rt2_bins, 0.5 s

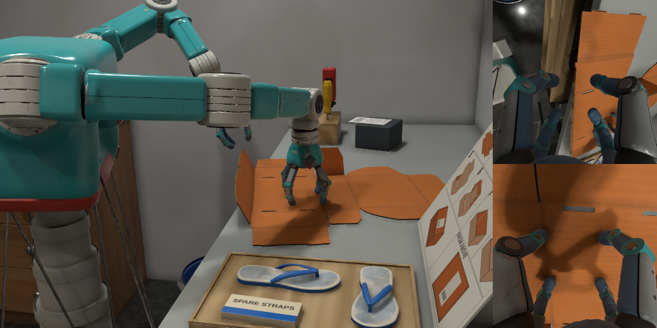R 556 -16 15, 0 0 -100, -64 77 0, 84, tips 0 -49 123, 45 0 123, 0 49 123, -47 0 123. L 435 248 89, 37 -16 -91, 76 62 20, 55, tips 0 34 123, 34 0 123, 0 -34 123, -34 0 123. Base. Camera 310 -1129 447, 10 95 -30, 99 -11 -4

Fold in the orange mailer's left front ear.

0 128 128 128 128 128 128 85 128 128 128 131 128 128 128 128 128 126 128 129 167 126 97 128 128 128 144 128 128 128 128 128 128 128 128 128 128 128 128 128 128 128
